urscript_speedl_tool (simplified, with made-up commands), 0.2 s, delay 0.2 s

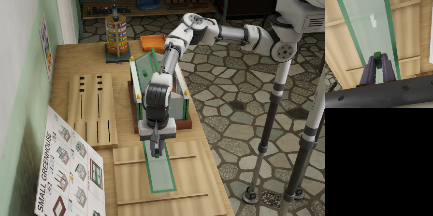R -8 874 906, -1 100 0, -99 -1 -15, 13. Base. Camera 1013, 1 61 79, 100 -1 0

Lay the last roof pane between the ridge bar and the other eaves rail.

speedl(in_tool([-0.148, -0.042, -0.151, -0.17, -0.03, 0.00]), a=5)
rq_move(255)
set_base([0.000, 0.000, 0.00])
